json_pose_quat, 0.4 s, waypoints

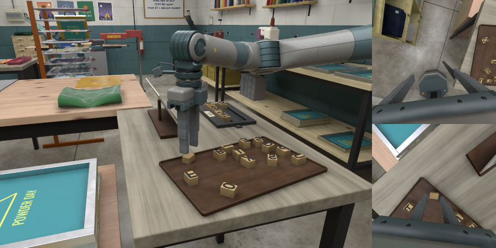R 627 -585 53, 0 0 -100, -94 -34 0, 41. L 565 -98 219, 0 0 -100, 0 -100 0, 128. Base. Camera 1047 -86 361, -59 -72 -35, -77 64 -1
{"right": {"position": [0.627, -0.585, 0.053], "rotation": [0.001, -0.820, 0.573, 0.003], "gripper": 0.041}, "left": {"position": [0.565, -0.098, 0.219], "rotation": [0.001, -1.000, 0.000, 0.001], "gripper": 0.128}, "base": [0.000, 0.000, 0.000]}

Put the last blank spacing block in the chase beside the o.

{"right": {"position": [0.627, -0.585, 0.042], "rotation": [0.001, -0.819, 0.573, 0.001]}}
